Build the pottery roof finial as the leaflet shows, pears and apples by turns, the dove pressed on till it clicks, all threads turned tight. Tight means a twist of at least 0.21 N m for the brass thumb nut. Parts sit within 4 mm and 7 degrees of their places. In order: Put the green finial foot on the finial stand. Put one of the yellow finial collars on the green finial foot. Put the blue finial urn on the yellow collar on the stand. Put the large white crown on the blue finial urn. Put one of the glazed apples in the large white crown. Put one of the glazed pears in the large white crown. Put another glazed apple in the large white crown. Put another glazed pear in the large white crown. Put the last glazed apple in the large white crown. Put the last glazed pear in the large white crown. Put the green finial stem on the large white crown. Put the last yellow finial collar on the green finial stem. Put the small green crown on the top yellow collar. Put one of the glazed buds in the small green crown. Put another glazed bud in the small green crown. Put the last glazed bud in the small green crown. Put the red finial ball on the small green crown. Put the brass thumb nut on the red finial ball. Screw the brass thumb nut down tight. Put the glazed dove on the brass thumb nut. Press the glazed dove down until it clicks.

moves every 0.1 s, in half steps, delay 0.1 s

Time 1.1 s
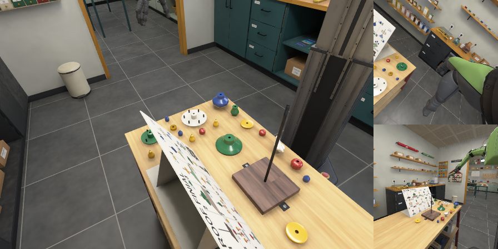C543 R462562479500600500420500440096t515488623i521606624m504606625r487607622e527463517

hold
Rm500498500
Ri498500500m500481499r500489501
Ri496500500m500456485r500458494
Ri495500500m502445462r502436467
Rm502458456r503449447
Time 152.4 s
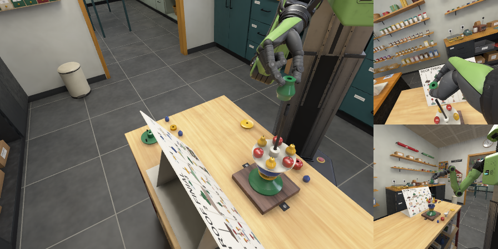C543 R548560348515564425402498479009t515529624i516561625m506545562r490543555e562596425

R508502499500498498500
hold
hold
R502504498500500498500
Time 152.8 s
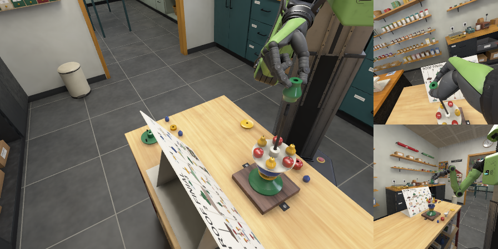C543 R549561348517564425403500478009t515529624i516561625m506545562r490543555e565597423

R502508498
R502512500499502496500
R500514500
R500514500
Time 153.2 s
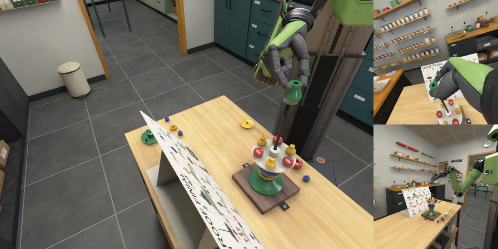C543 R550563347518564425402502478009t515529624i516561625m506545562r490543555e565598424

R500512500
R500512500
R500512500
R500508500t503517495
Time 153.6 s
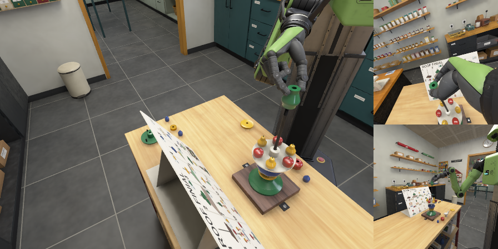C543 R550566347518564425402502478009t515529624i516561625m506545562r490543555e566599427

R502502500500500500500
R502500500
hold
R502504500
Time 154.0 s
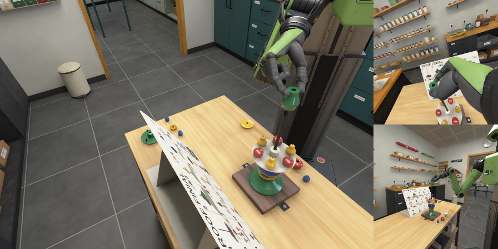C543 R550567347518563425402502478009t516529624i516561625m506545562r490543555e566600428

R502524500500498500500
R500550500
R500572500500496500500
R500586500500496500500
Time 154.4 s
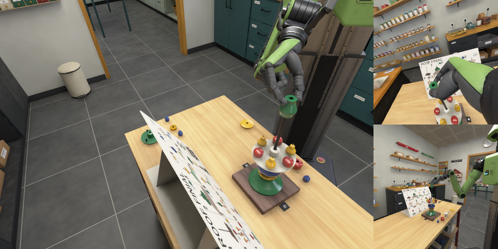C543 R549574347519564425403502477009t516529624i516561625m506545562r490543555e567602432

R500592500500494500500
R502592500500494500500
R502582502
R502568502500496498500
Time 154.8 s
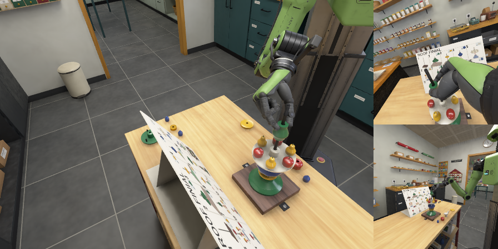C543 R549593347522564426404502473009t516529624i516562625m506545562r490543555e572607447

R502548500
R502530500500498500500
R502514500
Rt501517495
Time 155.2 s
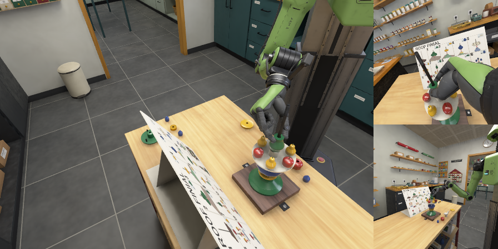C543 R549602347523564426404502472009t516529624i516562625m506545562r490543555e574608454

hold
hold
Rt500508498i501491498
Rt501500500i500499500
Rt500498500i500501500
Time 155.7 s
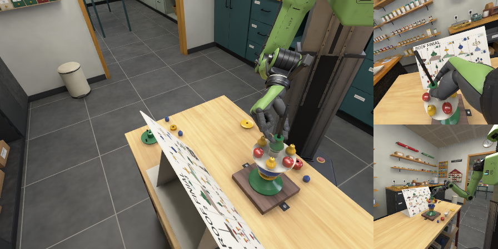C543 R550603347523564427404502472010t516529624i515562626m506545562r490543555e574608454

Rt500497500i500502500
Rt500496500i500503500
R500500500t500495500i500507499m500500502r500499503
Rt500497500m500499507r500498506
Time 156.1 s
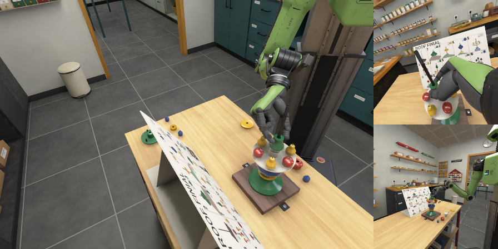C543 R550603347523564427404502472015t516525624i515566626m506545562r490543555e574608454

Rm500499509r500497507
Rt499500500m500499507r500498506
Rm500500505r500499505
Rt499500500m500500503r500500503
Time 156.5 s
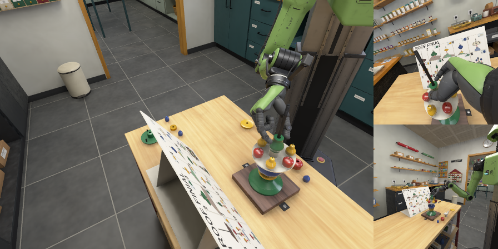C543 R550603347523564427404502472019t515523624i515571625m506543571r490540563e574608454

hold
Rm500500501
R500498500
R497492508500502500500
R492478525500504500500r500500501
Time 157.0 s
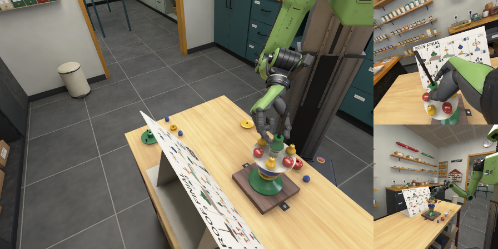C543 R549602347523564427404502472020t515523624i515571625m507543574r490540565e574608454

R490474532504506501500
R493476525511502505500
R498484512519498507500
R500492502528494510500
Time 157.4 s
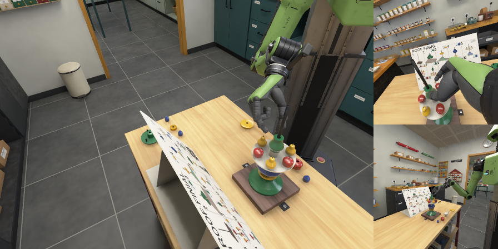C543 R548598353520568429403501474020t515523624i515571625m507543574r490540566e570607456

R500496500532490512500
R498500500532488512500
R498502500532486510500
R496506501530484510500
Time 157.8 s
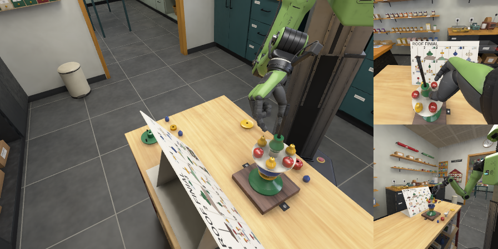C543 R547598354518583448405500467020t515523624i515571625m507543574r490540566e569606446

R494512501528482512500
R492520503526480512500
R494524501524478513500
R496530499522476513500
